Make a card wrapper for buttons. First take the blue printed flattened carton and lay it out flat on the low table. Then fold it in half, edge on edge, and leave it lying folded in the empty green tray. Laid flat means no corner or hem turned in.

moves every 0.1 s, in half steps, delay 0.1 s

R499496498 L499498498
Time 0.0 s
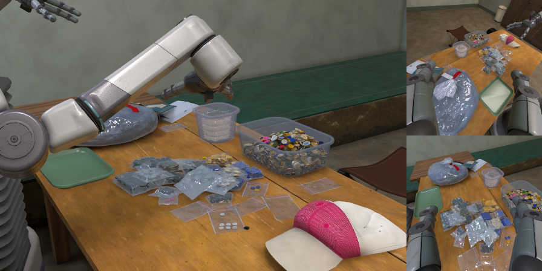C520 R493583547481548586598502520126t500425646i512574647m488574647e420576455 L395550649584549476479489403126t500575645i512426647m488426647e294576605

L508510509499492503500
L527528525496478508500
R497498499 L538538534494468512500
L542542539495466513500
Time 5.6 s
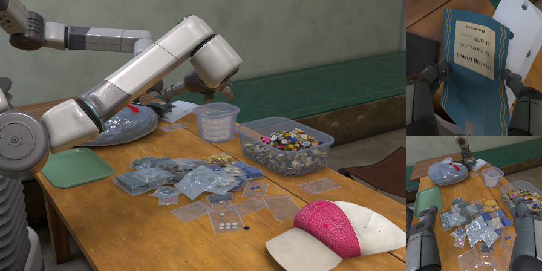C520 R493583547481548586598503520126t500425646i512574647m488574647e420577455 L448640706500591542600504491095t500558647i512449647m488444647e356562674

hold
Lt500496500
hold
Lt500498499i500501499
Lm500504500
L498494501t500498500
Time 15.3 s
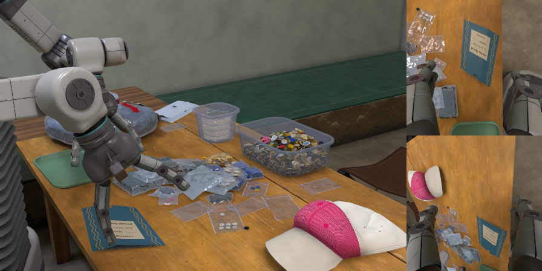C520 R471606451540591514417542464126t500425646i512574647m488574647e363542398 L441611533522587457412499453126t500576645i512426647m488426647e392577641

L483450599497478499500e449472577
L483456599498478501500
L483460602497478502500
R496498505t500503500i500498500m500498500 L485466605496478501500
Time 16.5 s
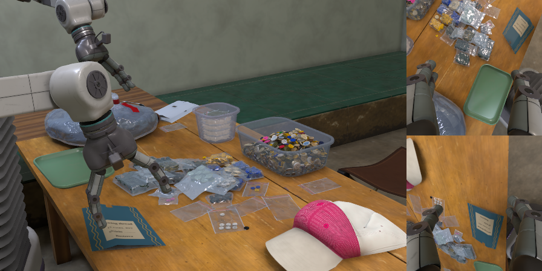C520 R462612472525596508411526462115t500434646i512566647m488566647e380541398 L432593600539585465441494419126t500576645i512426647m488426647e350528689

R471518567497500514500t500501500i500499500m500499500 L483490612497484499500
R471518564495500513500t500506501i500495501m500495501 L484490606497484499500e466362475
R472516565495500513500t500493498i500505498m500505498 L485488608497484499500e462398470
R472516565495500513500 L486488610497484499500e450438474
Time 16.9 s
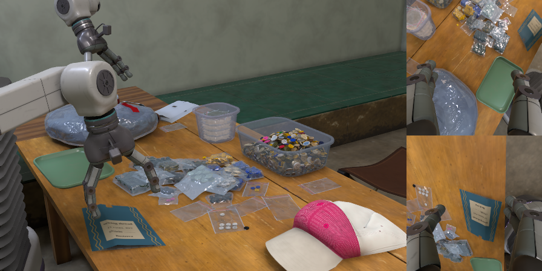C520 R456617486515599505409516462105t500439647i512562648m488562648e385558408 L429591623543584468452492413126t500576645i512426647m488426647e340491687

R473518563495500513500 L484488611497482499500e436476478
R471520564496500515500 L484490611497482499500e430500480
R471518564495502513500 L483490609497484499500
R475516559496502512500 L482490600498486501500
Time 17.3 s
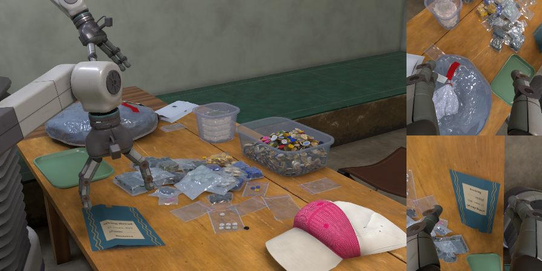C520 R450621500504600501408505461115t500434646i512566647m488566647e391571420 L426589647547584473463490407126t500576645i512426647m488426647e327482682

R485508535497500507500 L489490561500490500500
R494502512 L495496521
hold
L498498497500500500500
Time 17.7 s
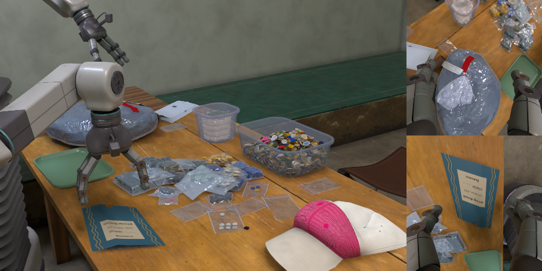C520 R448623507500600499408500462116t500433646i512566647m488566647e394577428 L424588658549584475469490406126t500576645i512426647m488426647e319484679

hold
hold
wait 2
R498500497
R499500496 L498496497
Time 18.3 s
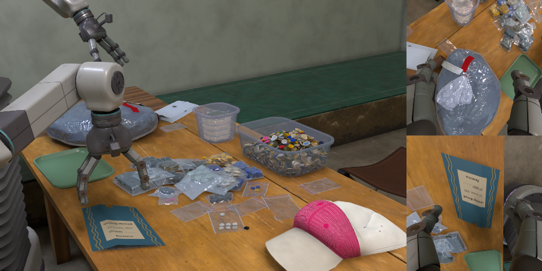C520 R448623506500600500408500462116t500433646i512566647m488566647e394577428 L424588658549584475469489406126t500576645i512426647m488426647e319484679

hold
hold
hold
R488530528
R477564555
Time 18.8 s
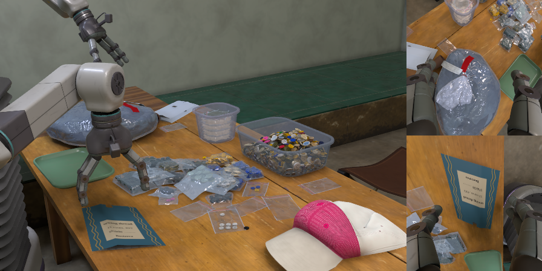C520 R448623506500600500408500462116t500433646i512566647m488566647e394576427 L424588658549584475469489406126t500576645i512426647m488426647e319484679

R474576564
R480566553e491530547
R487552531
R492538510 L499496498
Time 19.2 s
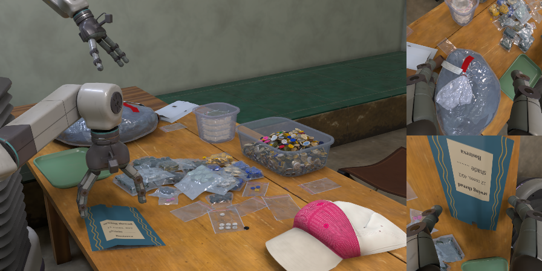C520 R444638518500600499408500462116t500433646i512566647m488566647e393583437 L424588658548584475469489406126t500576645i512426647m488426647e319484679

R496528501
R499520498
R500510500
Rt500505499i500494500m500494500
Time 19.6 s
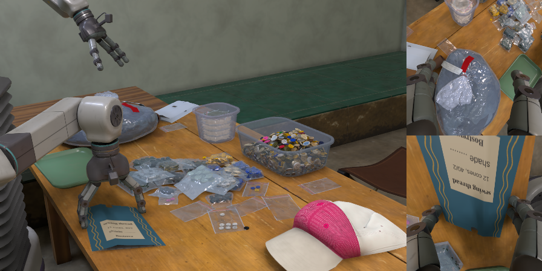C520 R443644519500600499408500462116t500434646i512567646m488567646e392584438 L424588658549584475469489406126t500576645i512426647m488426647e319484679

Rt500505500
R497508499501500502500m500493501
Ri500491501m500491501
R496508498i500491501m500491501
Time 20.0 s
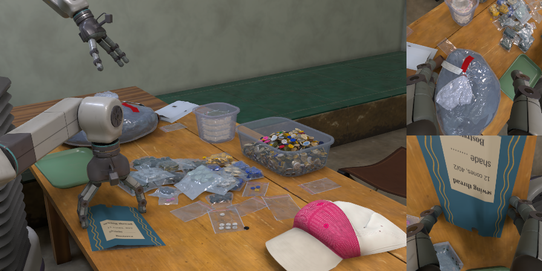C520 R443644520500600500408500462115t500434644i512566645m488566645e392584439 L424588658548584475469489406126t500576645i512426647m488426647e319484680

Rt500504501
Rt500501501i500491501m500491501
Ri500491502m500491502
Rt500501501i500491502m500491502
Ri500491502m500491502
hold
hold
Ri500492501m500492501
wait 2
Ri500492501m500492501
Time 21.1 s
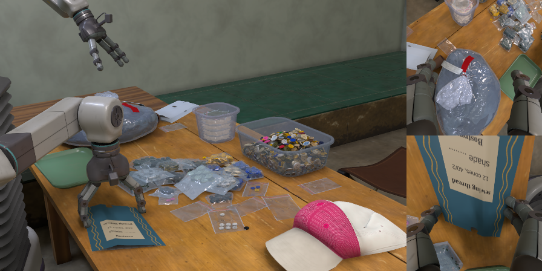C520 R443644519499600500408499462109t500433645i512559645m488559645e392584438 L424588658549584475469489406126t500576645i512426647m488426647e319484680

Ri500492501m500492501
Ri500492501m500492501
Ri500492501m500492501
Ri500492501m500492501
Ri500492501m500492501
Ri500492501m500492501
Ri500491501m500491501
hold
Rt500505501i500496502m500496502
Rt500518502i500487502m500487502
Rt500532501i500476501m500476501
Rt500540499i500468499m500468499
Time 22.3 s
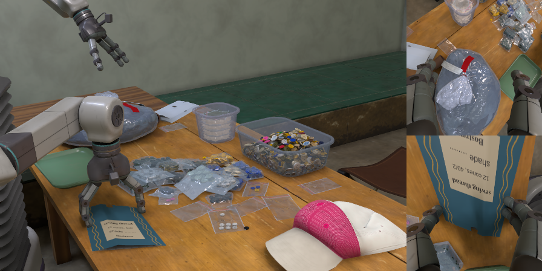C520 R443644520499600500408499462100t500438646i512555646m488555646e392584439 L424588658549584475469489406126t500576645i512426647m488426647e319484680

Rt500536497i500471498m500472498
Rt500532496i500474497m500476497
Rt500526494i500478496m500480496
Rt500522494i500480496m500482496
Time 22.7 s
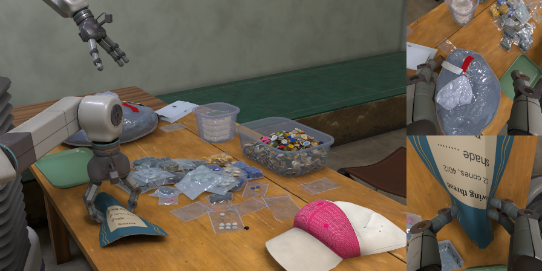C520 R443644520501600501408501462045t500468645i512531645m488529645e392584438 L424588658549584475469489406126t500576645i512426647m488426647e319484680

Rt500525491i500474494m500477494
Rt500521493i500477495m500479495
Rt500518494i500480495m500482496
Rt500514496i500484496m500486497
